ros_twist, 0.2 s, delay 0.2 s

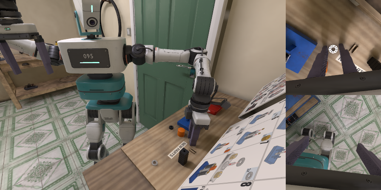R 304 -166 1158, 0 0 -100, 0 -100 0, 128. L 369 488 864, 0 0 -100, 100 -6 0, 30. Camera 784 307 1309, -88 -6 -48, -5 100 -2

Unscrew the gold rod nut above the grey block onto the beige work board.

right_twist: {linear: {x: 0.000, y: 0.000, z: 0.000}, angular: {x: 0.00, y: 0.00, z: 0.00}}
right_gripper: {position: 0.128}
left_twist: {linear: {x: -0.017, y: 0.012, z: 0.131}, angular: {x: 0.01, y: 0.00, z: -0.35}}
left_gripper: {position: 0.021}
